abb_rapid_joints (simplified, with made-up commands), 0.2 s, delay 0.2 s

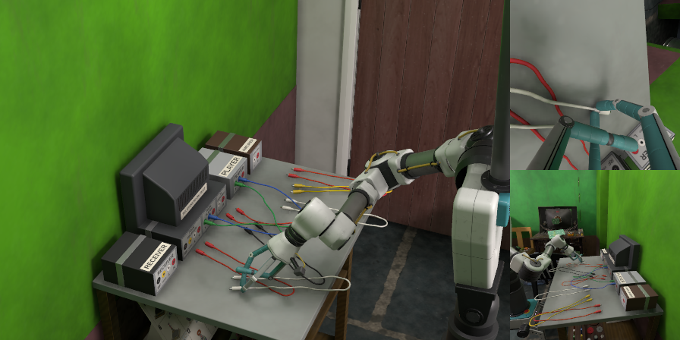R joints 57 25 -84 118 22 -78 63, 587 92 9, 55 28 -79, 70 36 62, 35, tips 0 53 154, 8 4 199, -8 4 199. Torso joints 293. Base. Camera -83 1517 1454, 34 -76 -56, -92 -40 -1
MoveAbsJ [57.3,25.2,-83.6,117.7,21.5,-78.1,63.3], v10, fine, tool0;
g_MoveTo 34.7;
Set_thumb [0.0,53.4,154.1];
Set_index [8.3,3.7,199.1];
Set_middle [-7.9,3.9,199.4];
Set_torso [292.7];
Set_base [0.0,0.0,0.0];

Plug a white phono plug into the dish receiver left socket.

MoveAbsJ [57.4,25.2,-83.6,117.6,21.7,-78.1,63.3], v10, fine, tool0;
g_MoveTo 19.7;
Set_index [-3.9,2.5,195.5];
Set_middle [4.2,2.5,195.4];
Set_base [0.1,-0.1,0.0];
